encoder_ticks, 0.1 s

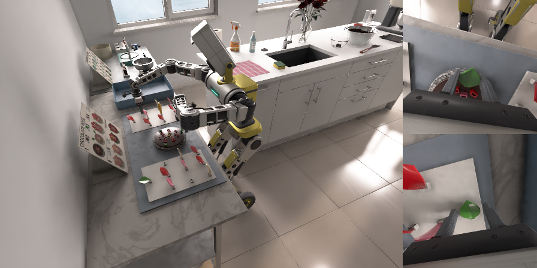R joints 94 57 -104 72 -85 81 -165, 508 -417 48, 0 0 -100, -2 -100 0, 59. L joints 99 6 -101 110 97 -76 -79, 297 -47 66, -4 -1 -100, 1 100 -1, 44. Torso joints 321. Base. Camera 569 965 895, -27 -71 -65, -92 39 -5
3113,2702,870,2863,1080,2967,166,59,3171,2117,896,3294,3152,1179,1150,44,321,0,0,2048

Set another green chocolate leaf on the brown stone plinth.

3113,2700,852,2862,1087,2948,165,59,3168,2116,891,3294,3148,1182,1151,40,321,0,0,2048
